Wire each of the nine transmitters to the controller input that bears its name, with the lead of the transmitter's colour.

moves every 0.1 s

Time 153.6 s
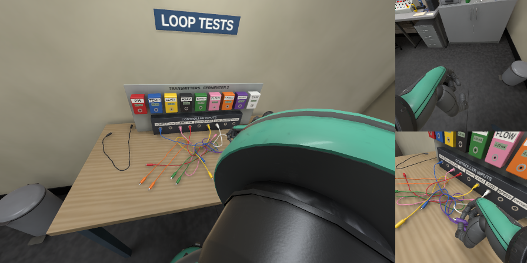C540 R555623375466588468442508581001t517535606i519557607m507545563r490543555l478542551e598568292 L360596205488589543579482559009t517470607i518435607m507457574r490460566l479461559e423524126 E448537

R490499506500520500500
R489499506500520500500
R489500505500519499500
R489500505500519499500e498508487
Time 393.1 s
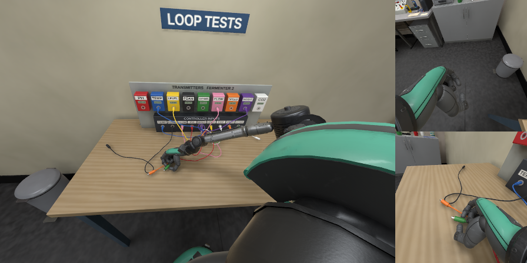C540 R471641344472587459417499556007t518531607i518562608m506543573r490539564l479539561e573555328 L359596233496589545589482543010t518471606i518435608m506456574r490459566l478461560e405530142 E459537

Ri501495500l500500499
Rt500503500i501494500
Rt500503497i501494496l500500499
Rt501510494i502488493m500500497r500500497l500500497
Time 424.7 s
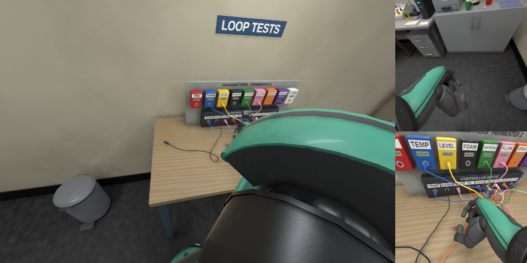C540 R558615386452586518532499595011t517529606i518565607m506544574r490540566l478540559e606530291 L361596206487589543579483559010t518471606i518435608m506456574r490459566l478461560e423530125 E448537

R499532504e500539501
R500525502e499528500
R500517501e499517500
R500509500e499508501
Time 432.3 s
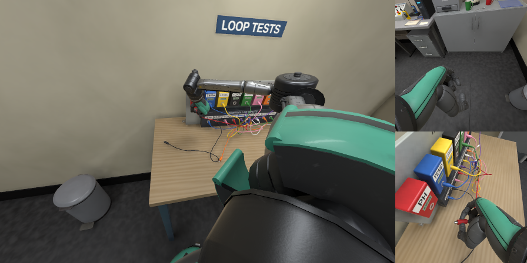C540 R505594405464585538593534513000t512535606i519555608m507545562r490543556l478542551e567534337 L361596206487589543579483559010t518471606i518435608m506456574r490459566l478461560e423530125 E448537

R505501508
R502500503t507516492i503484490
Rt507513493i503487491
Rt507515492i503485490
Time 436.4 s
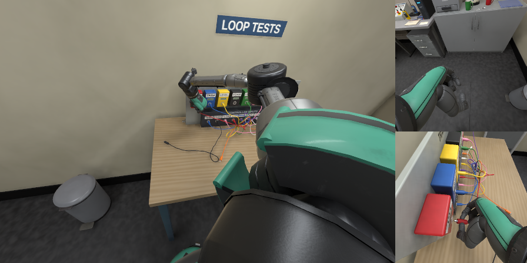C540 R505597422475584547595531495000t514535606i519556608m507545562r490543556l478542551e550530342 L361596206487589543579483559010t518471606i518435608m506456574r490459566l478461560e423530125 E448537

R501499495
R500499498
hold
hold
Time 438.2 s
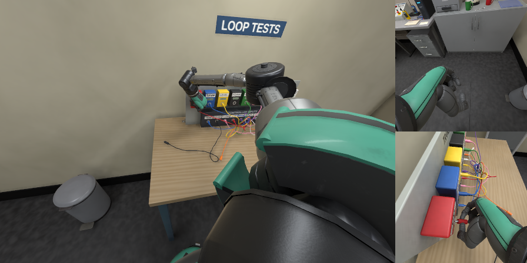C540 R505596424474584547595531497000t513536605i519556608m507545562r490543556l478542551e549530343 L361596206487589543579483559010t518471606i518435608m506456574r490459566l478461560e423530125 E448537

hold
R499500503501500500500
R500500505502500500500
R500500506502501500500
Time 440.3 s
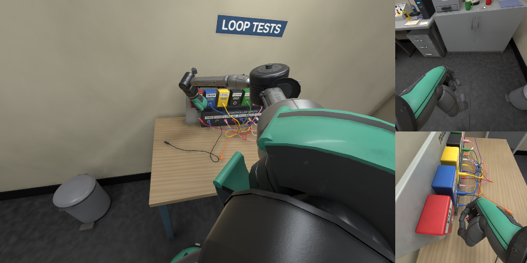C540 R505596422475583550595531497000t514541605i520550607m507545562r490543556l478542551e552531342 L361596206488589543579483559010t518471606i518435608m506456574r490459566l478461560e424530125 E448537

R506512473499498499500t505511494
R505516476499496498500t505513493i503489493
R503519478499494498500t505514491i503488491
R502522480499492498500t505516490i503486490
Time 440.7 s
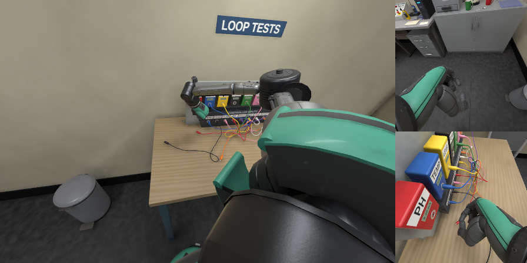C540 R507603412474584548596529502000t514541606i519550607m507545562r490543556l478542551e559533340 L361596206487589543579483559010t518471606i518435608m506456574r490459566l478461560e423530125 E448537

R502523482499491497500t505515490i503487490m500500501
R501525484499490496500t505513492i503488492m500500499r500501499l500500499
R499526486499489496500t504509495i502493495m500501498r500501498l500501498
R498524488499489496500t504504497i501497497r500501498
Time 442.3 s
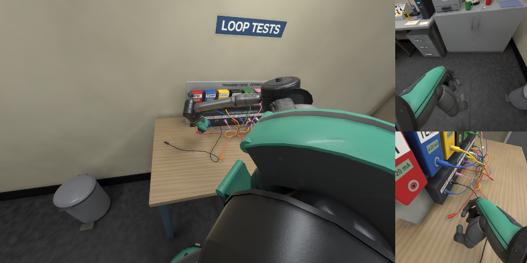C540 R507618403471587541595522521011t517529607i518565608m507543574r490542564l478540558e562538339 L361596206487589543579483559010t518471606i518435608m506456574r490459566l478461560e423530125 E448537

R501497502501496499500t500500499
R502496504501492498500i499499500r500499501l501499501
R502498505502488497500t500501500
R503501506503485496500
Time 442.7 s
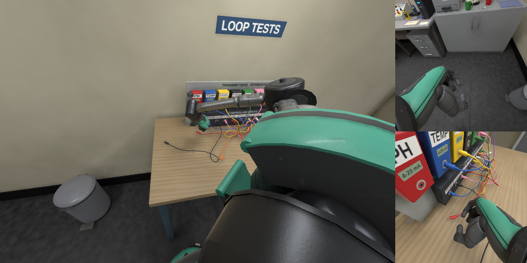C540 R507617405469587539592518534010t517529606i517565608m507543574r490540566l479539559e565538338 L361596206487589543579483559010t518471606i518435608m506456574r490459566l478461560e423530125 E448537

R504504506504483496500
R504505507504483496500
R504506507504483496500
R503507507504483497500
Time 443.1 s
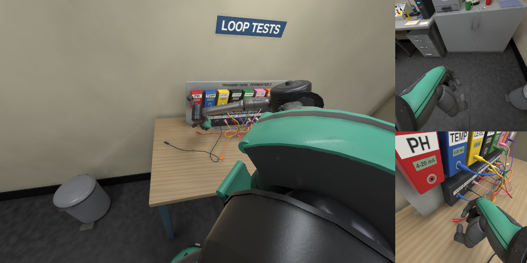C540 R508619407466587536583511554010t517529606i517565608m507543574r490540566l479539559e569539336 L361596206487589543579483559010t518471606i518435608m506456574r490459566l478461560e423530125 E448537

R504508507504483497500
R504510507505483497500t500498500i500501500
R505512508505483498500
R504514508505485499500
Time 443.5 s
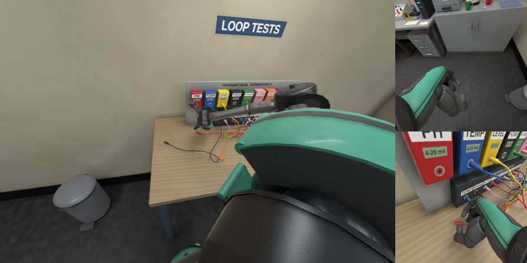C540 R510624411460586532565503576012t517528606i517566608m507544574r490540566l479539559e572540334 L361596206487589543579483559010t518471606i518435608m506456574r490459566l478461560e423530125 E448537

R504518507504488499500
R503520505503491499500
R502519503
R500515501
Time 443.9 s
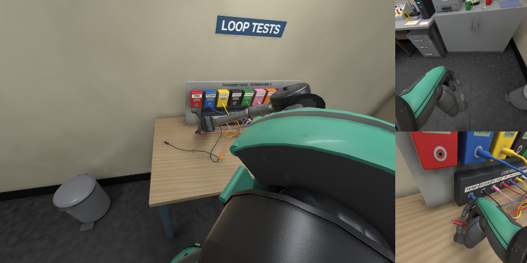C540 R511632413458586530557499582012t517528606i517566608m507544574r490540566l479539559e571541335 L361596206487589543579483559010t518471606i518435608m506456574r490459566l478461560e423530125 E448537

hold
R500502500
hold
hold
R500502503500501500500t500501499i500498499
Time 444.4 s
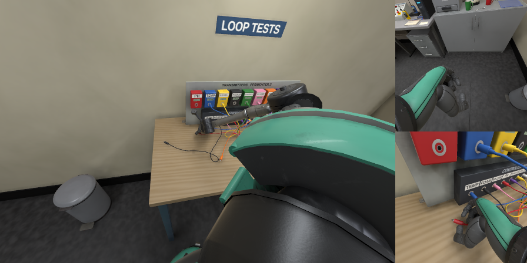C540 R511633413458586530557499582012t517528606i517566608m507544574r490540566l479539559e569541336 L361596206487589543579483559010t518471606i518435608m506456574r490459566l478461560e423530125 E448537

R500505506500502500500t500504499i500496498m500500499r500500499l500500499
R500509506500502500500t500501500i500499500m499500500r500501500l500500501
R500511505500502499500r500500501l500500501
R500512502m500500501r500500501
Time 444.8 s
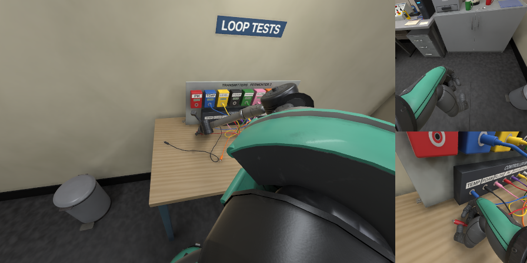C540 R511637415459586531560499580010t517529606i518564608m506543574r490540566l479539560e566542337 L361596206487589543579483559010t518471606i518435608m506456574r490459566l478461560e423530125 E448537

R500511500
R501508500
R500505500
hold
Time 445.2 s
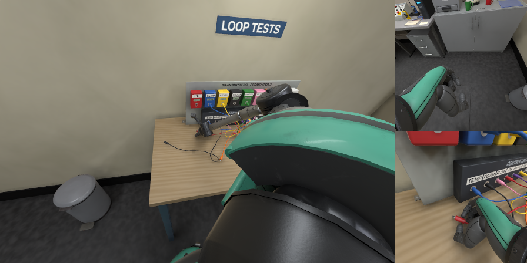C540 R511640415460586532560499580010t517529606i518564608m506543574r490540566l479539560e563543338 L361596206487589543579483559010t518471606i518435608m506456574r490459566l478461560e423530125 E448537

R500501500
Rt500503500i500497500
Rt500505500i500495500
hold
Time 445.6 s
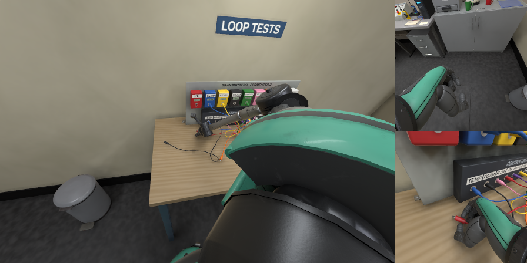C540 R511640415460586532560498580005t517532606i518561608m506543574r490540566l479539560e563543338 L361596206487589543579483559010t518471606i518435608m506456574r490459566l478461560e423530125 E448537

Ri501495500
Rt500502500i501495500
Ri500497500
Rt501504498i501494497m500500499r500500499l500500499
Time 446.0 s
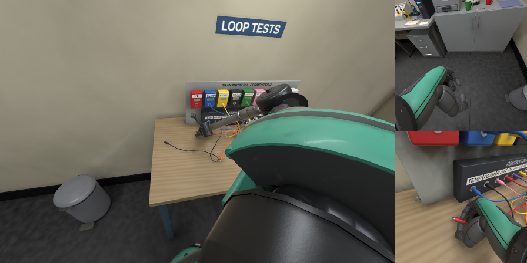C540 R511640415460586532560498580002t517534607i518558608m506543574r490540566l479539560e563543338 L361596206487589543579483559010t518471606i518435608m506456574r490459566l478461560e423530125 E448537

Rt501512493i502487492m500500497r500500497l501500497
Rt502517490i504483489
Rm500500497r500500497
Rm500500497r500500497l501500497
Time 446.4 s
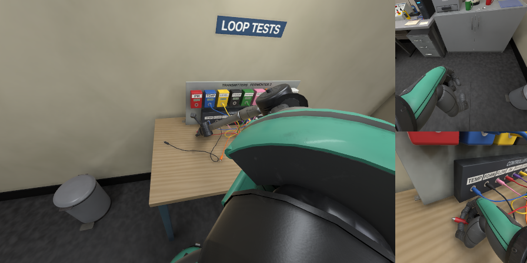C540 R511640415460586532560499580000t517535606i519556607m506543571r490540563l479539557e563543338 L361596206487589543579483559010t518471606i518435608m506456574r490459566l478461560e423530125 E448537

Rt503517491m500500497r500500497
Rm500500497r500500497l500500498
R500499499i504484491m500500497r500500497l500500498
R498494496
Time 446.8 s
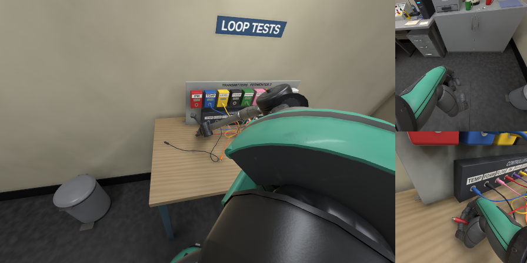C540 R511640415460586531560499580000t517535606i519556607m507544567r490540559l479539554e563543338 L361596206487589543579483559010t518471606i518435608m506456574r490459566l478461560e423530125 E448537

R496486493t502516491i503485491m500500497r500501497l500501498
R493476488499501501500t502512494i502489494m500500497l500501498
R490470484498502501500t502508496i502492496
R488468482497502501500t502509495i501491495m500501498r499501498l500501499
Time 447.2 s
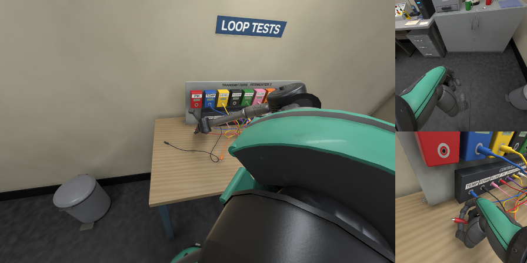C540 R508630410459586531561501579000t517535606i521556608m507544564r490541557l479540552e569541336 L361596206487589543579483559010t518471606i518435608m506456574r490459566l478461560e423530125 E448537

R486468482496503502500t502511494i499489494
R485468483495504502500t502513493i500487493m500501499r500501499l500501499
R485468484494504502500t503515492i502486492r500502499
R485467485493505502500t503517491i502484490
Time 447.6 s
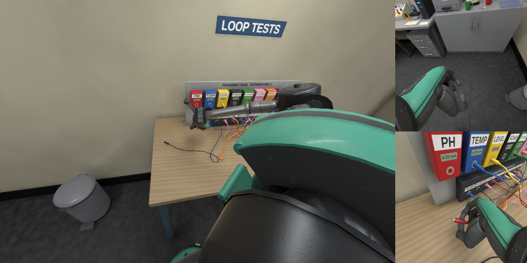C540 R502617402459587527566508575000t516535606i519556608m507545562r490543556l478541551e574539333 L361596206487589543579483559010t518471606i518435608m506456574r490459566l478461560e423530125 E448537

R485467487492506503500t504518489i503483488
R486465490491507504500i504483489
R490464494490508505500
R498466504489509506500
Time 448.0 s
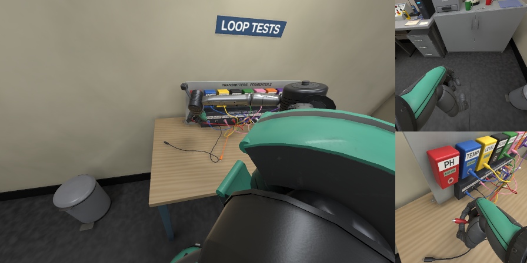C540 R498602398456587520573522565000t514535606i519556608m507545562r490543555l478541551e574538333 L361596206487589543579483559010t518471606i518435608m506456574r490459566l478461560e423530125 E448537

R506470513489510507500
R512481519492508505500
R514491520495506503500
R512498517
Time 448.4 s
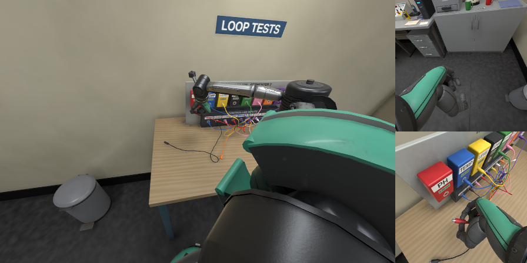C540 R502596405452586516577533555000t514535606i519555608m507545562r490543555l478541551e575537333 L361596206487589543579483559010t518471606i518435608m506456574r490459566l478461560e423530125 E448537

R509500512
R505501507t505516491i503485490
Rt504512494i502489494l500501500
R500500500500500500500t504509496i502492496
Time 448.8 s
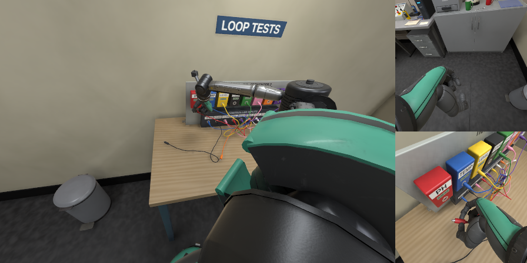C540 R505596408452586516577533554000t515535606i521555608m507545562r490543555l478542551e574537333 L361596206487589543579483559010t518471606i518435608m506456574r490459566l478461560e423530125 E448537

hold
hold
hold
hold
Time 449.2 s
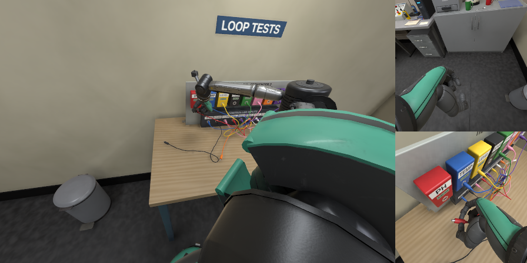C540 R505596408452586516577533554000t515535606i521556608m507545562r490543555l478542551e575537333 L361596206487589543579483559010t518471606i518435608m506456574r490459566l478461560e423530125 E448537

R501500504500506500500
R502501508500512500500
R503503512501516500500
R504503515501517500500
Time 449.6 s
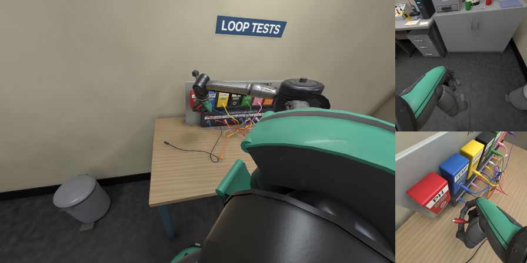C540 R506597412455586524585533541000t515535607i521556608m507545562r490543555l478542551e571536335 L361596206487589543579483559010t518471606i518435608m506456574r490459566l478461560e423530125 E448537

R504503516500517500500
R503503515500516501500
R503503513501513500500
R503502510501509500500
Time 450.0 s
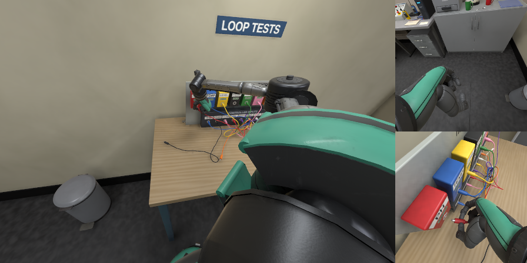C540 R508598418460585533591534524000t515535607i521556608m507545562r490543555l478542551e565536338 L361596206487589543579483559010t518471606i518435608m506456574r490459566l478461560e423530125 E448537

hold
R501499501500502500500
R500499500
hold
hold
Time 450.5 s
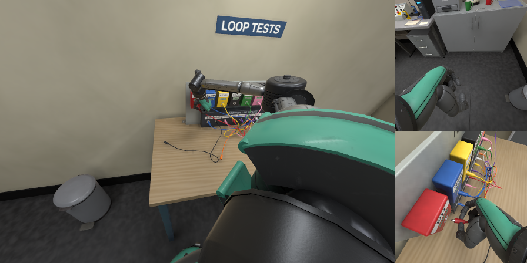C540 R508598419461585535592534520000t515535607i521556608m507545562r490543555l478542551e563536339 L361596206487589543579483559010t518471606i518435608m506456574r490459566l478461560e423530125 E448537

R498500500500506499500
R496500500501512499500
R494499501501514499500
R495499501501515498500
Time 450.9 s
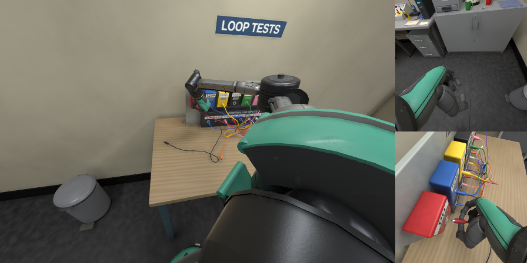C540 R507598420467585540594533508000t515535607i521556608m507545562r490543555l478542551e559536340 L361596206487589543579483559010t518471606i518435608m506456574r490459566l478461560e423530125 E448537

R495499501500515498500
R495500500500514498500t504510495i500490495
R497500500500509499500t504509495i500491495
Rt504510495
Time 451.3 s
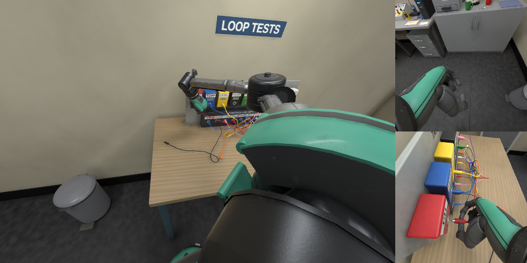C540 R506598420477586546595531490000t515535607i521556608m507545562r490543555l478542551e552536342 L361596206487589543579483559010t518471606i518435608m506456574r490459566l478461560e423530125 E448537

Ri499491495
hold
Rt504509495
Rt504511494i502490494
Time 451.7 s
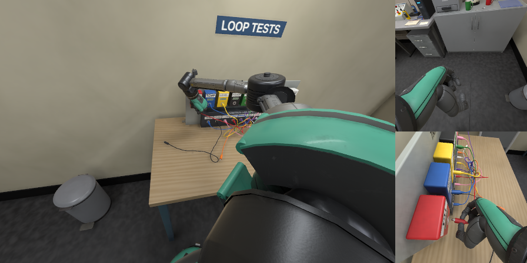C540 R506598420477586546595531490001t516535607i519556608m507545562r490543555l478542551e551536342 L361596206487589543579483559010t518471606i518435608m506456574r490459566l478461560e423530125 E448537

Rt504514492i503487492
R499499502501497497500t504516491i503486491
R498499505501495495500t504517490i503485490
R498499506501496495500t505519489i504483489e491496502
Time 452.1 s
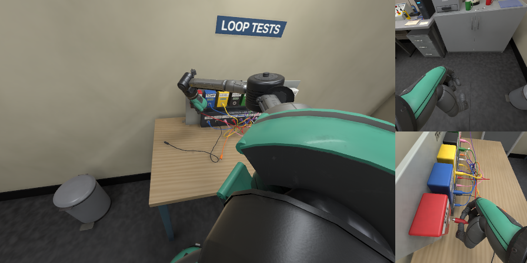C540 R505598421478586546596527494000t516535606i519556608m507545562r490543555l478542551e550536342 L361596206487589543579483559010t518471606i518435608m506456574r490459566l478461560e423530125 E448537

R498499506
R498499506t504517490i503485490
R499500505500500500500t505518489i504483489
R500500504
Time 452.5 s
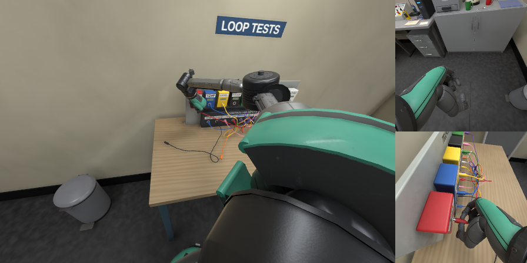C540 R505598423480587546597525496000t515535606i519556608m507545562r490543555l478542551e548536343 L361596206487589543579483559010t518471606i518435608m506456574r490459566l478461560e423530126 E448537

Rt505518490
R499500504500500500500
hold
hold
